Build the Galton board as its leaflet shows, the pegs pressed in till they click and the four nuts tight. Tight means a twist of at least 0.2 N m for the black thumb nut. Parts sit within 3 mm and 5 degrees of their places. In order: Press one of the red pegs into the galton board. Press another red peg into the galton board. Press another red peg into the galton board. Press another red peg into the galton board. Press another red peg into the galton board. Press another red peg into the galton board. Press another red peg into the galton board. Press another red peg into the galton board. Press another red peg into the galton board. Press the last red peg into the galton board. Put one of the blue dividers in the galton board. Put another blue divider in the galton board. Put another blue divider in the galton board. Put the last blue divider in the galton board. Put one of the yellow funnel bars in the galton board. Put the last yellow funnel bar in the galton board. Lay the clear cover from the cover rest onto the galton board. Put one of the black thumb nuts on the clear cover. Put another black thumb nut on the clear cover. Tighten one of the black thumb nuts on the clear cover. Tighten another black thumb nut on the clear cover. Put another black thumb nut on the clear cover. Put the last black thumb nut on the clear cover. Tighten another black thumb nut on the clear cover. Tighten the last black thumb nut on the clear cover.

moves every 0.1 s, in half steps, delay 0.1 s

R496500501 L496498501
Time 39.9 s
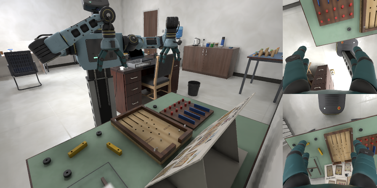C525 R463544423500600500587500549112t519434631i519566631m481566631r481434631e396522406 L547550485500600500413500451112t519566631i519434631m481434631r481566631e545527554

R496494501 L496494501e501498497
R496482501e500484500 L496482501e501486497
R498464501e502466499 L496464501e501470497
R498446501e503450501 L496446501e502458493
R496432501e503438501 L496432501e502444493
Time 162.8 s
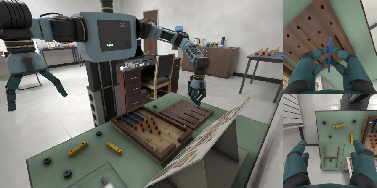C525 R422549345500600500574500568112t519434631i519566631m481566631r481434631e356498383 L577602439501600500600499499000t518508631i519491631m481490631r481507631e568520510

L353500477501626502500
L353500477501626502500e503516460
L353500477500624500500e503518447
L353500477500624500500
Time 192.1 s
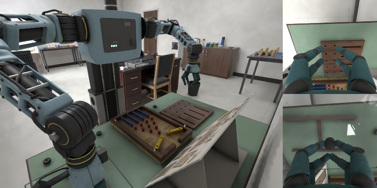C525 R465598305500600498435501576021t519482630i519519631m481505626r481495626e404505334 L580587469500600500565500424030t518523631i519477631m481477631r481523631e554499533

R428496612502498499500
R447498622
R465498628
R488498632t500522491i500465481m500482489r500518490
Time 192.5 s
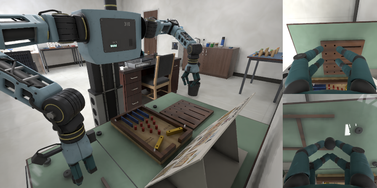C525 R455598323500600499435501576021t519482630i519519631m481505626r481495626e391505340 L580587469500600500565500424030t518523631i519477631m481477631r481523631e554499533

R505498631
R526498630
R541498626503498501500
R554496620t500521491i500466482m500483490r500517490
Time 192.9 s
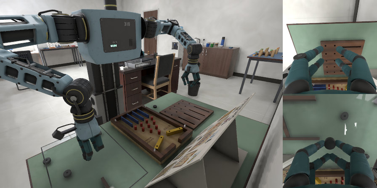C525 R458599343500600499435501576021t519482630i519519631m481505626r481495626e391506340 L580587469500600500565500424030t518523631i519477631m481477631r481523631e554499533

R564496617
R571496609i500467482r500516490
R579498606t500520491m500484490
R584498602500498500500i500468483r500516491e632526474
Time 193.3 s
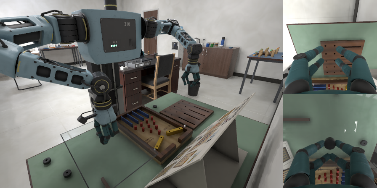C525 R469599361499600499434500575021t519482630i519519631m481505626r481495626e406510334 L580587469500600500565500424030t518523631i519477631m481477631r481523631e554499533

R587498601e640526483
R590498596e640528496
R593496592501498497500e639526509
R596496589
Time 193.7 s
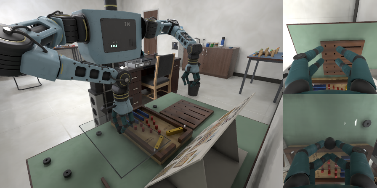C525 R483599376499600499434500575021t519482630i519519631m481505626r481495626e428514332 L580587469500600500565500424030t518523631i519477631m481477631r481523631e554499533

R599496588
R600496585
R600496583
R593498577500498500500
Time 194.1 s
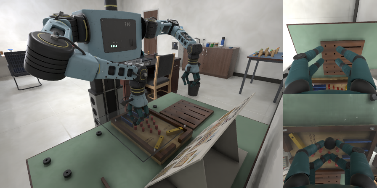C525 R499599389499600499433500574021t519482630i519519631m481505626r481495626e449519338 L580587469500600500565500424030t518523631i519477631m481477631r481523631e554499533

R583500568
R560510549
R538518530
R516518513
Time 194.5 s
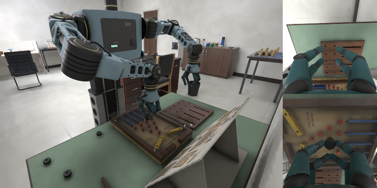C525 R511600398499600499433500574021t519482630i519519631m481505626r481495626e461523346 L580587469500600499565500424030t518523631i519477631m481477631r481523631e554499533

hold
hold
hold
hold
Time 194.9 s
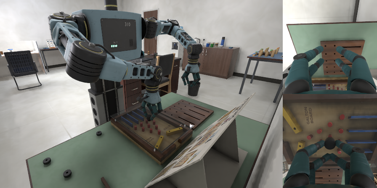C525 R512602399499600500432500574021t519482630i519519631m481505626r481495626e462524346 L580587469500600499565500424030t518523631i519477631m481477631r481523631e554499533

hold
R496498500502500499500
R495502498504500500500
R495506498
R495508498
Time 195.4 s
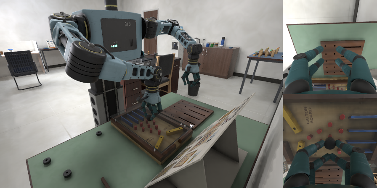C525 R512603399499600501432499574021t519482630i519519631m481505626r481495626e461524346 L580587469500600499565500424030t518523631i519477631m481477631r481523631e554499533

R496510500
R497512499
R498512501
R498512501
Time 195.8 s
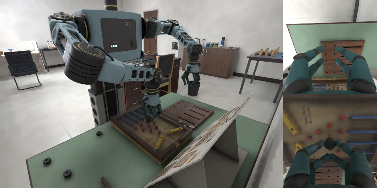C525 R511605399499600502432498574021t519482630i519519631m481505626r481495626e461525346 L580587469500600499565500424030t518523631i519477631m481477631r481523631e554499533

R496512501
R498510501
hold
hold
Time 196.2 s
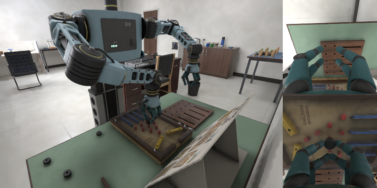C525 R511607399499600502432498574021t519482630i519519631m481505626r481495626e461526347 L580587469500600499565500424030t518523631i519477631m481477631r481523631e554499533

R497502499
R498498501
hold
hold
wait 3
